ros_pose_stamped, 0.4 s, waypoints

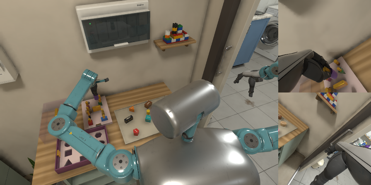R 398 -463 256, 0 0 -100, 100 0 0, 96, tips 15 -12 123, 21 106 124, 4 106 125. L 655 367 162, -1 0 -100, -95 -31 1, 7, tips 15 -35 124, 25 -57 126, 6 -57 124. Base. Camera -146 208 826, 74 -12 -66, -19 -98 -3
right_pose: {position: {x: 0.3980, y: -0.4631, z: 0.2560}, orientation: {x: 0.707, y: 0.707, z: 0.001, w: 0.001}}
right_gripper: {position: 0.0960}
right_thumb: {thumb_x: 0.0151, thumb_y: -0.0119, thumb_z: 0.1231}
right_index: {index_x: 0.0212, index_y: 0.1056, index_z: 0.1242}
right_middle: {middle_x: 0.0040, middle_y: 0.1062, middle_z: 0.1253}
left_pose: {position: {x: 0.6547, y: 0.3671, z: 0.1617}, orientation: {x: 0.810, y: -0.586, z: -0.002, w: 0.004}}
left_gripper: {position: 0.0066}
left_thumb: {thumb_x: 0.0152, thumb_y: -0.0354, thumb_z: 0.1243}
left_index: {index_x: 0.0247, index_y: -0.0573, index_z: 0.1257}
left_middle: {middle_x: 0.0061, middle_y: -0.0565, middle_z: 0.1240}
base: {forward: 0.0000, left: 0.0000, turn_left: 0.000}

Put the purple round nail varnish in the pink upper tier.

right_pose: {position: {x: 0.3978, y: -0.4630, z: 0.2555}, orientation: {x: 0.707, y: 0.707, z: 0.000, w: 0.001}}
left_pose: {position: {x: 0.7082, y: 0.4344, z: 0.1268}, orientation: {x: 0.884, y: -0.467, z: 0.001, w: 0.001}}
left_gripper: {position: 0.0000}
left_thumb: {thumb_x: 0.0176, thumb_y: -0.0452, thumb_z: 0.1215}
left_index: {index_x: 0.0223, index_y: -0.0508, index_z: 0.1238}
left_middle: {middle_x: 0.0060, middle_y: -0.0550, middle_z: 0.1233}
base: {forward: -0.0002, left: 0.0001, turn_left: 0.000}
